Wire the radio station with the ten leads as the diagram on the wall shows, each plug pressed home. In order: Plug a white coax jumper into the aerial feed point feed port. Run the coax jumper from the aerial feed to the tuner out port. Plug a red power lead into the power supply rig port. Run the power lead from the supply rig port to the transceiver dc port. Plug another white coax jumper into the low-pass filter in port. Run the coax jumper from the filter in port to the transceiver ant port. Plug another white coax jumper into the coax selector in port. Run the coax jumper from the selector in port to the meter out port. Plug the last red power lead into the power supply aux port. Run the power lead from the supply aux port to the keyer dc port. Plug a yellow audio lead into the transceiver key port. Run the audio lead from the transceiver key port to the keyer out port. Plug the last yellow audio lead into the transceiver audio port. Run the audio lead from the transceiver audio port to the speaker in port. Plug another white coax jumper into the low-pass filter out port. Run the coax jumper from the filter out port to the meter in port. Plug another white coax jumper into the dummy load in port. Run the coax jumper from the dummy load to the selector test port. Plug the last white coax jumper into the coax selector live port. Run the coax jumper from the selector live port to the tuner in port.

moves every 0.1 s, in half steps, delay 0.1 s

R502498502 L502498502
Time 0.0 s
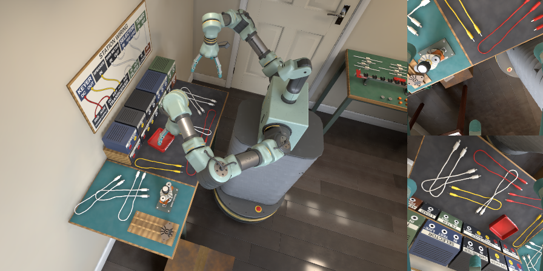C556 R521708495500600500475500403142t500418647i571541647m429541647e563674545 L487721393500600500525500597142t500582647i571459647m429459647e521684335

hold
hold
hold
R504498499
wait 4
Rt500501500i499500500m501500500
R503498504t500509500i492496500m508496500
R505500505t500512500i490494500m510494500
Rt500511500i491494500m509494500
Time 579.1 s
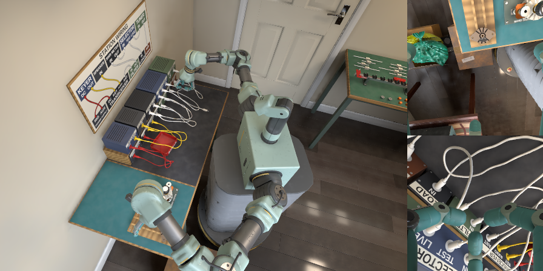C556 R491763511477597507527513404024t500480633i517510632m483510633e571720526 L472720307500600500497500600142t500582647i571459647m429459647e521684261

R562520471516402478500e521520498
R562520471514400479500
R561520469510400479500
R561520469508400480500
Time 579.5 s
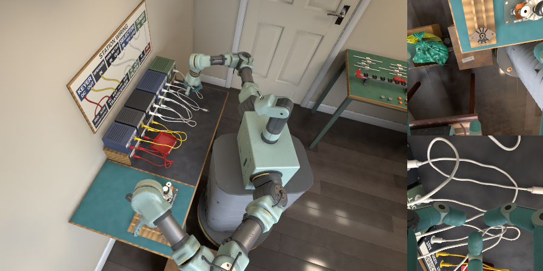C556 R501767507485599504571514431024t500480633i517510632m483510633e575723526 L472720307500600500497500600142t500582647i571459647m429459647e521684261

R561520469506400481500
R561520469504398482500e517516498
R561520469503398483500e516522496
R556518474499406485500
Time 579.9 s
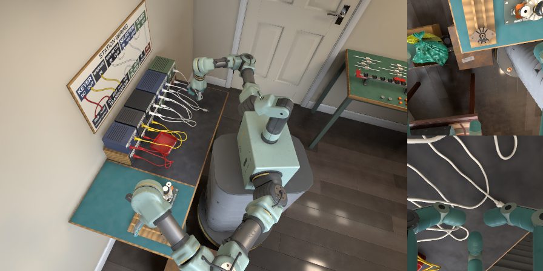C556 R512771501495600500600505492024t500480633i517510632m483510633e579726525 L472720307500600500497500600142t500582647i571459647m429459647e521684261

R545514477499424489500
R532510484498446492500
hold
R509500495
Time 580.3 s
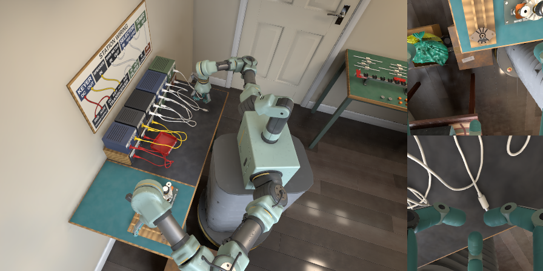C556 R517773498500600499598500521024t500480633i517510632m483510633e581728525 L472720307500600500497500600142t500582647i571459647m429459647e521684261

hold
R504496498500500500500
R502496499
hold
R502506499502500499500
R504520498502502499500
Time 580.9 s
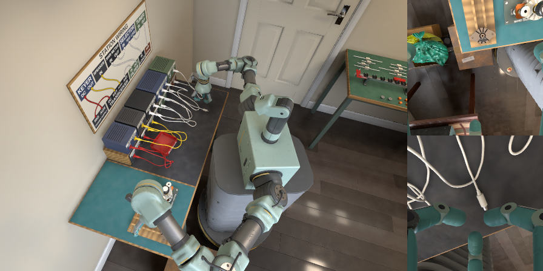C556 R517773498500600499597500522024t500480633i517510632m483510633e581728525 L472720307500600500497500600142t500582647i571459647m429459647e521684261

R504544496503504501500
R504568496503506501500e508520498
R506580495501506502500e507518496
R505582497500506500500e504504500
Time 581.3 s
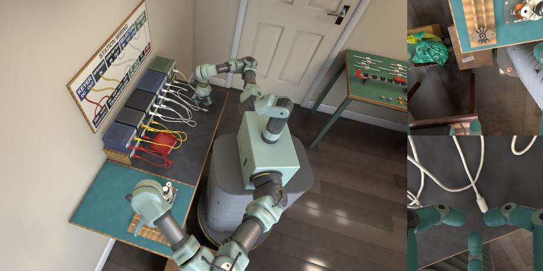C556 R518782498501600500598499520024t500480633i517510632m483510633e583731524 L472720307500600500497500600142t500582647i571459647m429459647e521684261

R505570497e501490502
R504556498501502502500e495480503
R504540498501502502500
R502530499
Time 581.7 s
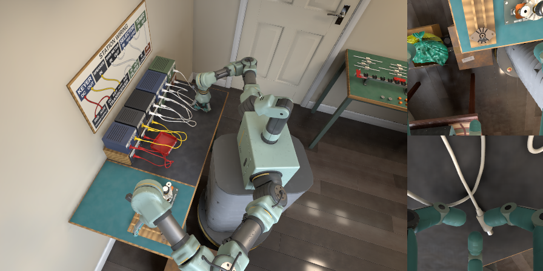C556 R518794498501600500598499518024t500480633i517510632m483510633e583728525 L472720307500600500497500600142t500582647i571459647m429459647e521684261

R502522499
R502514499e490486503
R502508499
R502502499
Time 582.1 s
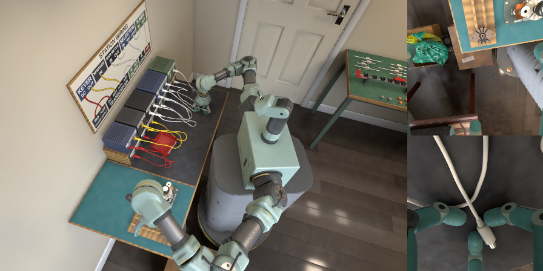C556 R518798498500600500598500517024t500480632i517510632m483510632e582727525 L472720307500600500497500600142t500582647i571459647m429459647e521684261

hold
hold
Rt500502500i498499500m501499500
Rt500505500i496498500m504497500
hold
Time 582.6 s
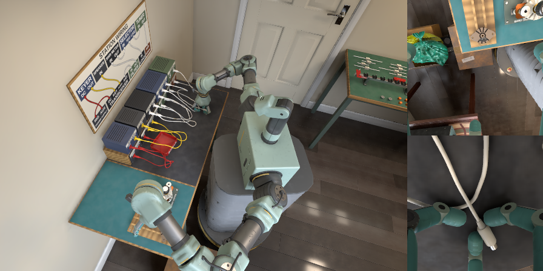C556 R518798498500600500598500517022t500481632i516509632m483510632e582727525 L472720307500600500497500600142t500582647i571459647m429459647e521684261

Ri496498500m504498500
Rt500503500i500500501m504498500
Rt500504500m500501500
Ri501501500m499501500
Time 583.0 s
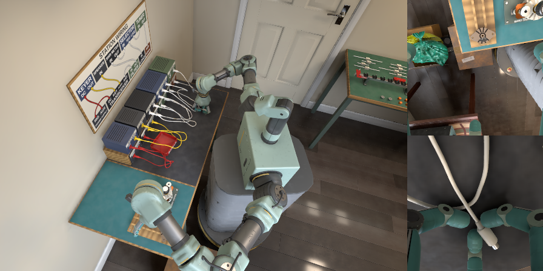C556 R518798498500600500598500517014t500486632i514508632m487507632e582727525 L472720307500600500497500600142t500582647i571459647m429459647e521684261

Rt500504500
Rt500504501
Rt500504501
Rt500504501
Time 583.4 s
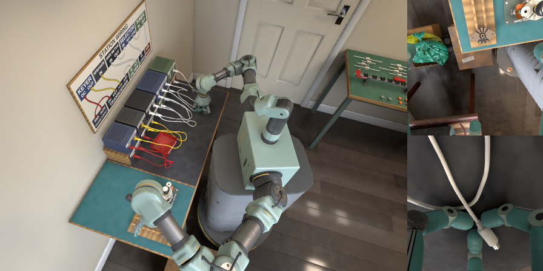C556 R518798498500600500598500517012t500491632i515508632m486508632e582727525 L472720307500600500497500600142t500582647i571459647m429459647e521684261

Rt500504501
Rt500504501
Rt500504501
Rt500501500
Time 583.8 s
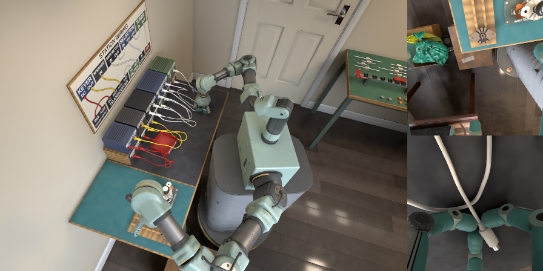C556 R518798498500600500598500517009t500496632i515509632m486508632e582727525 L472720307500600500497500600142t500582647i571459647m429459647e521684261

Rt500503498i495497498m505497498
Rt500506495i490494494m510494494
Rt500509493i486492491m513492491
hold
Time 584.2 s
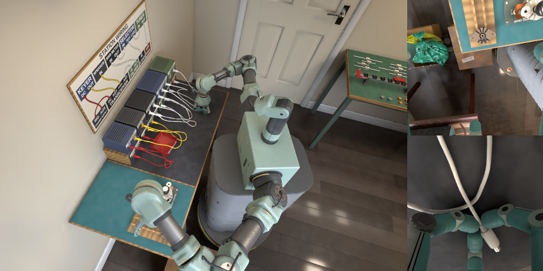C556 R518798498500600500598500517002t500498631i512508631m491505630e582727525 L472720307500600500497500600142t500582647i571459647m429459647e521684261

R502492499t500506496i491494494m506497496
R501486497t500505497i492494495m505497497
R501476497e499486503
R502466499
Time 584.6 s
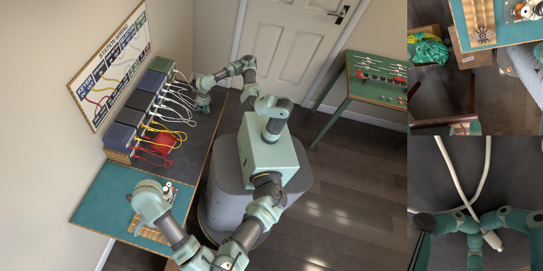C556 R518797498500600500598500517002t500498631i512508631m491505630e582726525 L472720307500600500497500600142t500582647i571459647m429459647e521684261

R502456499t500506496m506497496
R502452499
R502462499
hold
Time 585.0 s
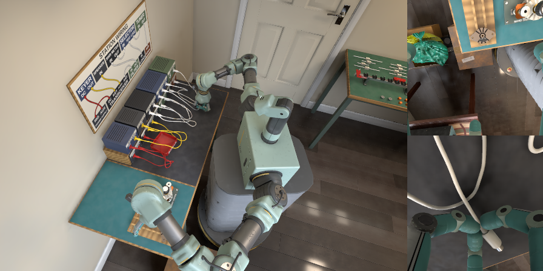C556 R518791498500600500598500517002t500498631i512508631m491505630e583725525 L472720307500600500497500600142t500582647i571459647m429459647e521684261

R502490499
hold
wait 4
R501498497
R499498498
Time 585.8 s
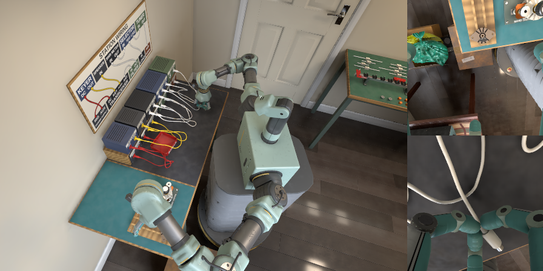C556 R518789498500600500598500517002t500498631i512508631m491505630e583724525 L472720307500600500497500600142t500582647i571459647m429459647e521684261

hold
R502498499
hold
hold
R498484505t500507495i490493493m508496495
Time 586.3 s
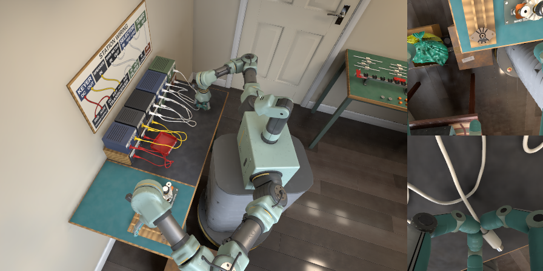C556 R518789498500600500598500517002t500498631i512508631m491505630e583724525 L472720307500600500497500600142t500582647i571459647m429459647e521684261

R493466513t500510492i486491489m511494491
R486444525500506500500i486490489m512493491
R481430534501516502500t500510492i486490489
R479436538501540502500
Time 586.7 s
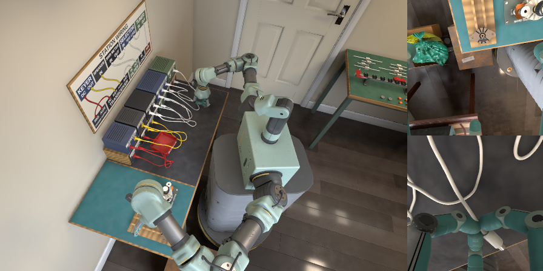C556 R516782501500600500599500514000t500499631i510508631m491505630e582723525 L472720307500600500497500600142t500582647i571459647m429459647e521684261

R479450538500564504500t500510493e489494501
R480468535501584506500e494498501
R481478534500594509500
R483482533499600507500t500512491i484489487m514492488
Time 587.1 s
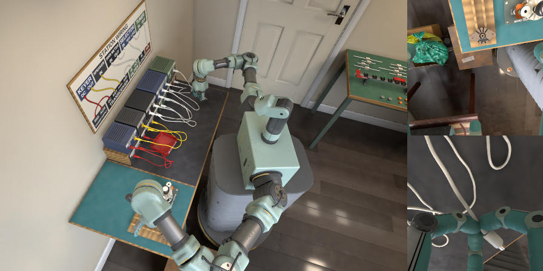C556 R512775508497600501596503471000t500499631i510508631m492505630e582722525 L472720307500600500497500600142t500582647i571459647m429459647e521684261

R483484533497602508500t500513489i483488485m516490486
R481484534497602508500t500515488i481487483m517489484
R480484532496602509500e494494501
R482484531496602509500e494498501
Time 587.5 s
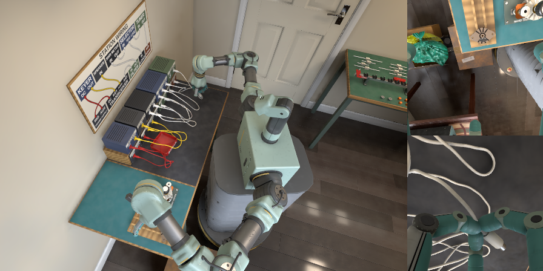C556 R508773515493600502556506417000t500500630i509508631m492506630e582721525 L472720307500600500497500600142t500582647i571459647m429459647e521684261

R483484533494602510500m518489484e494498501
R483484533494602510500e494496501
R481484534492602511500e494494501
R480484532492602511500e492492502
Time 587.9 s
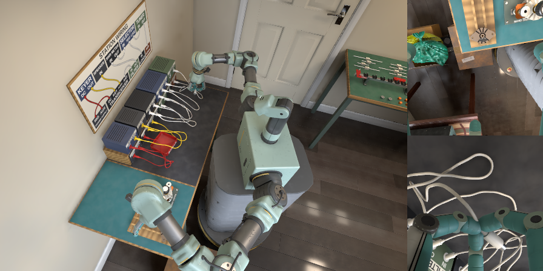C556 R505771520489599503506504400000t500500631i509508631m492506630e581720526 L472720307500600500497500600142t500582647i571459647m429459647e521684261

R480484532490602512500e494494501
R482484531488600513500e489494501
R483484533488600513500e494496501
R483484533486600512500e489496501
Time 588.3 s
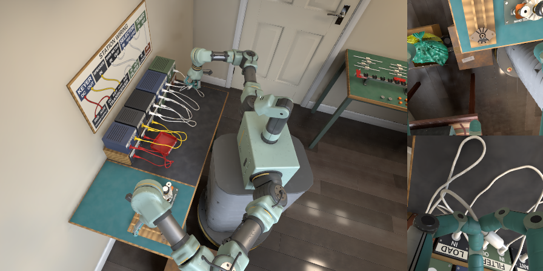C556 R501769527484599505442495418000t500500630i509508631m492506630e580719526 L472720307500600500497500600142t500582647i571459647m429459647e521684261

R483484533486602512500
R480484532484600513500
R478486531484596513500
R467496532486580512500
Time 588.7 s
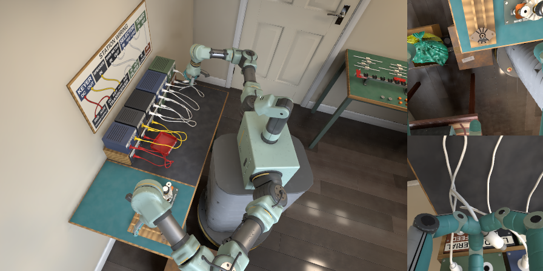C556 R498767532481598506410485458000t500500630i509508631m492506630e579718526 L472720307500600500497500600142t500582647i571459647m429459647e521684261

R455506531489562510500
R440518528494538505500t500513490i483488485m516490486
R434522524t500510492i487490489m512492490
R446520516
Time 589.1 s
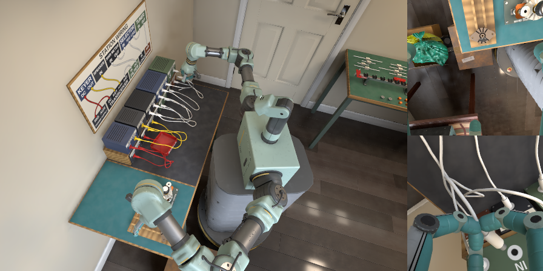C556 R487770538479598506403480486000t500500631i509508631m492506630e571717526 L472720307500600500497500600142t500582647i571459647m429459647e521684261

R463512512t500510492
R482504505
hold
hold
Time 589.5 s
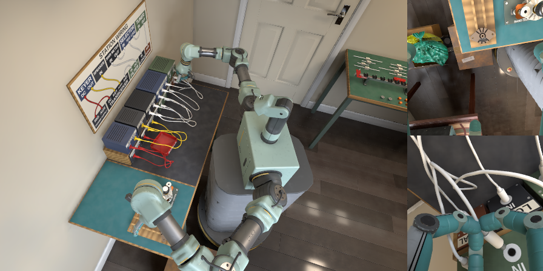C556 R483772539479598507403480486000t500500631i509508631m492506630e566716526 L472720307500600500497500600142t500582647i571459647m429459647e521684261

R502496499
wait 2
Rm513492490
R500494496
R499490494
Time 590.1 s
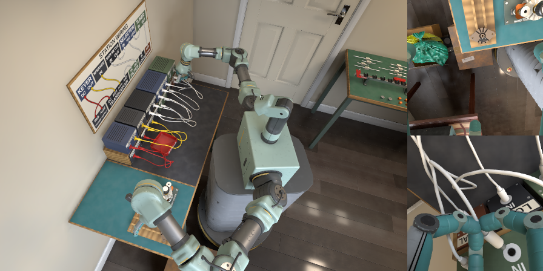C556 R483772539479598507403480486000t500500631i509508631m492506630e566716526 L472720307500600500497500600142t500582647i571459647m429459647e521684261

R496488493
R496486493
R494486492
R495488494
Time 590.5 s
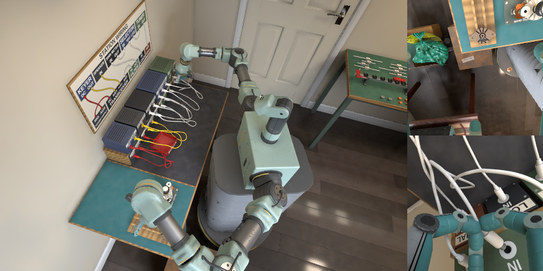C556 R482770538479598507403480486000t500500631i509508631m492506630e565716526 L472720307500600500497500600142t500582647i571459647m429459647e521684261

R494492496
R494498501
R493500504
R493502504
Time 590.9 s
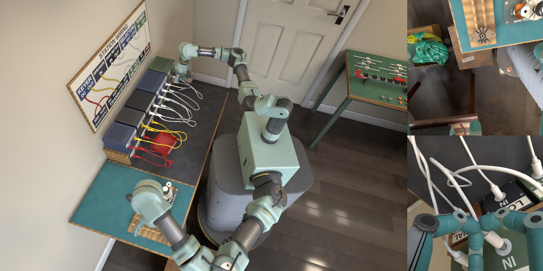C556 R480770538479598507403480486000t500500631i509508631m492506630e563716526 L472720307500600500497500600142t500582647i571459647m429459647e521684261

R493502504
R493502504
R495500503
R496498500
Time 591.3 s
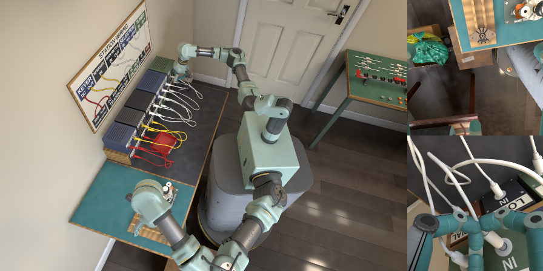C556 R479771539479598507403480486000t500500631i509508631m492506630e562716525 L472720307500600500497500600142t500582647i571459647m429459647e521684261

R496492496
R496488493
R495486491t500512491i485489487m515491488
R495486491503500505500t500514489i483488484m517490485
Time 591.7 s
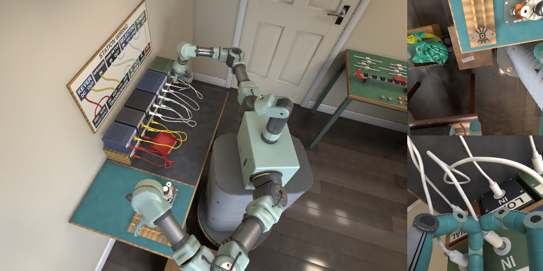C556 R479770539479598507403480486000t500500631i509508631m491506631e561716525 L472720307500600500497500600142t500582647i571459647m429459647e521684261

R496486493505500513500t500515487i481487482m518489483
R497488495508498521500
R498492496510498529500
R499494498512496532500t500515488m518490483
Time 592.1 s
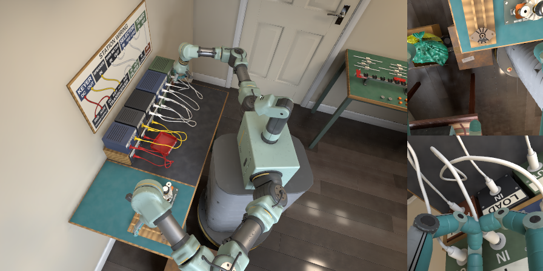C556 R478769538467594511406469484000t500500631i509508631m492504631e566716526 L472720307500600500497500600142t500582647i571459647m429459647e521684261

R497494499513496534500
R496494500510496529500
R493494499506498521500
R489494501
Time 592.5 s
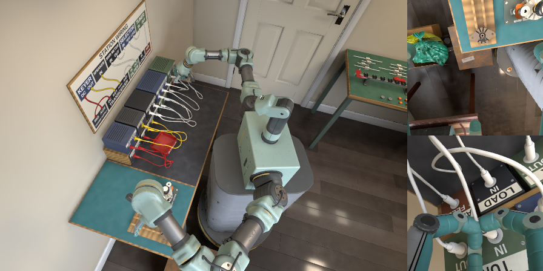C556 R478768538455588515412457481000t500500631i509508631m492504631e575717526 L472720307500600500497500600142t500582647i571459647m429459647e521684261

R489494501i482487483m517490484
Rt500513490i485489486m515492487
R491492500t500510492i488491489m512494490
Rt500508495i491492493m509496493
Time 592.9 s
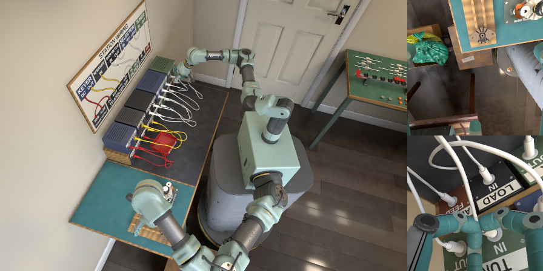C556 R477768539453587516412456481000t500500631i509507632m492503631e575717526 L472720307500600500497500600142t500582647i571459647m429459647e521684261

Rt500506497i494494495m505498496
Rt500504499i497497498m502500499
hold
hold
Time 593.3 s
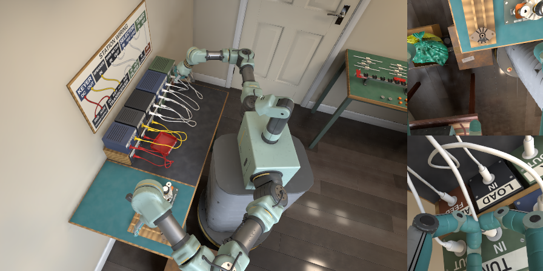C556 R477768539453587516412456481000t500499632i510507632m492503632e575717526 L472720307500600500497500600142t500582647i571459647m429459647e521684261

hold
hold
R490496498501500502500
R489494496
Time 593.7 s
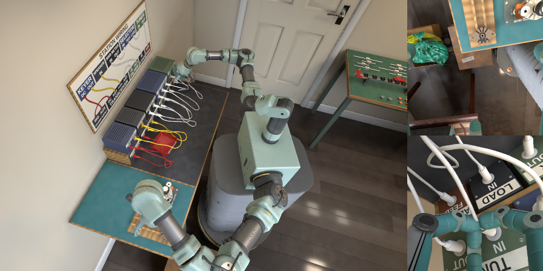C556 R477768539453587516412456480000t500498633i511507633m492504632e575717526 L472720307500600500497500600142t500582647i571459647m429459647e521684261

R487494497
R486494498
R482494500
R480494501
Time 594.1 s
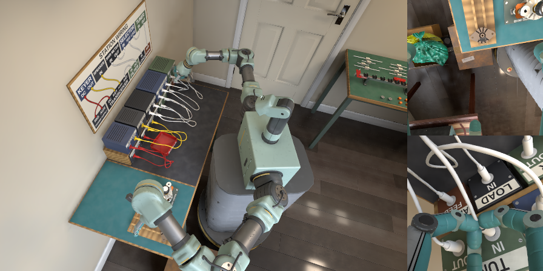C556 R476768538453587516412456480001t500497634i511506633m491504632e574717526 L473720307500600500497500600142t500582647i571459647m429459647e521684261

R477494503t500507496i494497496m504499497
R475494504
R477494503t500509494i490497494m506498496
R477496503
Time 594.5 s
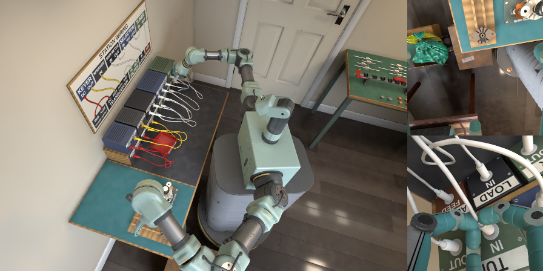C556 R474768539453587516412456480004t500496634i516502632m490503632e572717526 L472720307500600500497500600142t500582647i571459647m429459647e521684261

R479496502t500511493i487499494m508498495
R476494501i486499494m508498494
R474494502t500512492i485499493m509497493
R474496502
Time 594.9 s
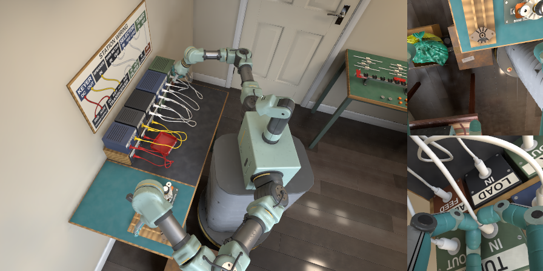C556 R473768540452586516413456481003t500496634i516502632m491503632e571717526 L473720307500600500497500600142t500582647i571459647m429459647e520684261

R472496503499498503500t500513491i484498492m510497492
R498500501500500500500
Rt500514490i483497491m511496491
hold
